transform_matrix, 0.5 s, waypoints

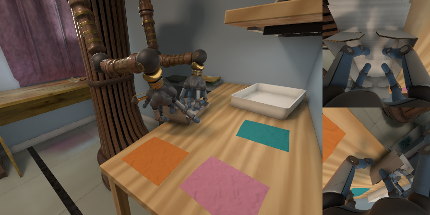R 614 -157 870, -4 43 -90, -8 90 43, 30, tips 0 -25 179, 146 0 158, 0 25 179, -143 0 160. L 602 73 828, 3 -24 -97, 66 73 -17, 55, tips 0 37 179, 38 0 179, 0 -37 179, -37 0 179. Base. Camera 1010 -642 1178, -62 68 -40, 75 66 -4
right matrix: -0.996 -0.082 -0.035 0.614 -0.089 0.901 0.425 -0.157 -0.003 0.427 -0.904 0.870; gripper: 0.030; thumb: 0.000 -0.025 0.179; index: 0.146 0.000 0.158; middle: 0.000 0.025 0.179; ring: -0.143 0.000 0.160
left matrix: -0.750 0.661 0.027 0.602 0.636 0.732 -0.244 0.073 -0.181 -0.166 -0.969 0.828; gripper: 0.055; thumb: 0.000 0.037 0.179; index: 0.038 0.000 0.179; middle: 0.000 -0.037 0.179; ring: -0.037 0.000 0.179
base: 0.000 0.000 0.000

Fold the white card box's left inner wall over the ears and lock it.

right matrix: -0.996 -0.082 -0.036 0.612 -0.090 0.901 0.426 -0.132 -0.002 0.427 -0.904 0.875; gripper: 0.031; index: 0.147 0.000 0.157; middle: 0.000 0.025 0.180; ring: -0.147 0.000 0.156
left matrix: -0.750 0.661 0.017 0.600 0.636 0.728 -0.258 0.073 -0.183 -0.182 -0.966 0.819; gripper: 0.059; thumb: 0.000 0.041 0.180; index: 0.046 0.001 0.181; middle: 0.000 -0.038 0.179; ring: -0.038 0.000 0.179
